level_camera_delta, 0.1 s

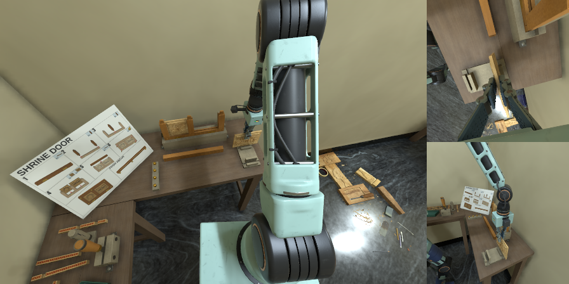R 164 660 542, -2 100 4, -20 -4 98, 10. Base. Camera 793, 0 80 60, 100 0 0

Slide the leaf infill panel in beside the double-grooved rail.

R476456509499499500490 B500500500
